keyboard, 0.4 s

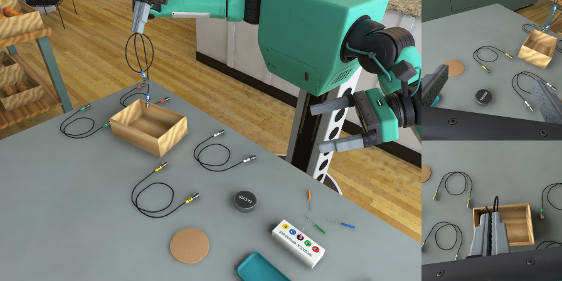R -189 290 790, -27 82 -50, -88 0 47, 3. L 213 372 479, -92 37 12, 13 0 99, 110. Camera 640, 0 65 76, 100 1 0

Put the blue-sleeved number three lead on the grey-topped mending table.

R> a28 r2 s15 e2
